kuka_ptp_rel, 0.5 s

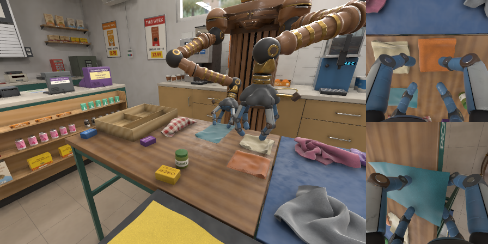R joints 16 74 -132 129 23 -92 -5, 452 1 0, 54 0 -84, -59 71 -38, 100, tips 0 -60 179, 59 0 178, 0 60 179, -60 0 179. L joints 40 91 -108 90 91 -71 -86, 740 229 128, 0 0 -100, 71 71 0, 80, tips 0 49 179, 49 0 179, 0 -50 179, -49 0 179. Torso joints 391. Base. Camera 1377 333 391, -77 -53 -36, -56 83 -2

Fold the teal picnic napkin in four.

R: PTP_REL {A1 1.12, A2 1.12, A3 1.83, A4 0.04, A5 4.36, A6 2.88, A7 -2.15}
R: GRIP(88.0)
R: SET_thumb({thumb_x 0.0, thumb_y 6.0, thumb_z -0.2})
R: SET_index({index_x -5.3, index_y -0.1, index_z -0.1})
R: SET_middle({middle_x 0.1, middle_y -6.1, middle_z -0.1})
R: SET_ring({ring_x 5.4, ring_y 0.0, ring_z -0.1})
L: PTP_REL {A1 -0.02, A2 -0.05, A3 -0.04, A4 -0.03, A5 -0.04, A6 0.04, A7 0.01}
L: GRIP(79.9)
